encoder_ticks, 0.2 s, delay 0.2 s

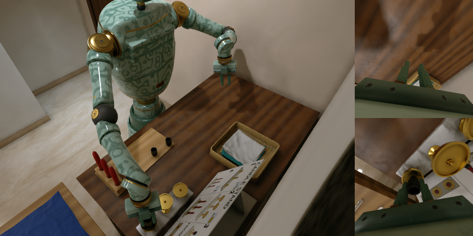R joints 66 37 -34 36 71 -90 46, 616 -523 81, 19 -10 -98, 54 84 2, 29. L joints 60 46 -55 124 109 -132 50, 436 207 180, 20 1 -98, 87 46 18, 24. Torso joints 313. Base. Camera 897 -651 897, -48 50 -72, 74 67 -2
2798,2470,1657,2455,2859,1024,2576,29,2732,2569,1423,3464,3284,551,2616,24,313,0,0,2048

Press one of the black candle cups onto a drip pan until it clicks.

2807,2452,1652,2401,2847,1060,2541,0,2737,2564,1420,3458,3287,548,2618,24,312,0,0,2048
